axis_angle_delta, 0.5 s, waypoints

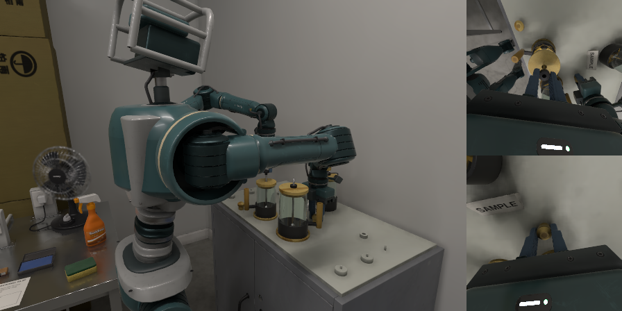R 538 -34 35, 0 0 -100, 6 -100 0, 26. L 420 109 198, 0 0 -100, 89 -45 0, 19. Base. Camera -146 -695 487, 46 86 -23, 88 -48 -2

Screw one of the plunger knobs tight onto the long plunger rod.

right position: 0.0 0.0 0.0; gripper: 0.0
left position: -0.1 0.0 -2.3; rotation: 0.43 0.88 -0.19 0.1; gripper: 0.0
base: 0.0 0.0 0.0
